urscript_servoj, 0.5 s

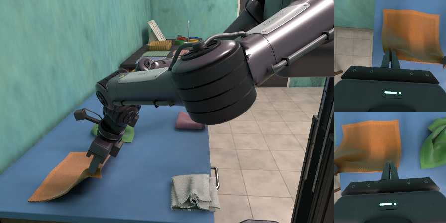R joints 42 11 -53 73 -44 -66 94, 610 -4 862, 49 0 -87, 0 -100 0, 2. L joints 67 38 -88 84 -49 -35 120, 616 168 864, 49 0 -87, -2 -100 -1, 5. Torso joints 783. Base. Camera 324 715 1285, 12 -91 -41, -99 -12 -4
servoj([0.7365, 0.1854, -0.9298, 1.2781, -0.7647, -1.1533, 1.6328]) # right
rq_move(250) # right
servoj([1.1657, 0.6702, -1.5312, 1.4713, -0.8637, -0.6106, 2.1017]) # left
rq_move(244) # left
set_torso([0.783])
set_base([0.000, 0.000, 0.0000])

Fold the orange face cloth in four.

servoj([0.6161, 0.1833, -0.7619, 1.5714, -0.9790, -1.3887, 1.7435]) # right
rq_move(255) # right
servoj([1.1973, 0.8110, -1.4525, 1.7824, -1.0220, -0.7145, 2.2749]) # left
rq_move(240) # left
set_base([0.000, 0.000, 0.0002])
